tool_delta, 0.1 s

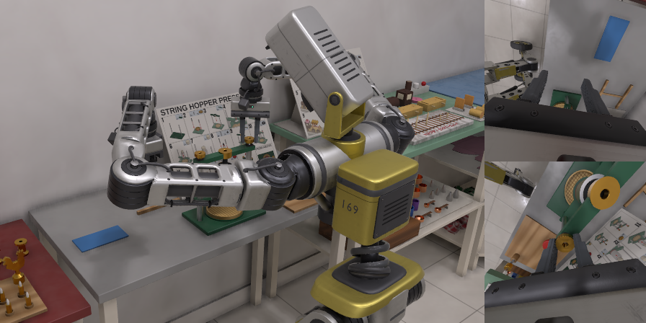R 39 618 1511, 0 100 0, -100 0 2, 28. L -226 623 1237, 0 100 0, -61 0 79, 59. Base. Camera 854, 1 42 91, 100 -3 0

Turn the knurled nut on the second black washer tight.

R501501500500500553472 L500500500500500500500
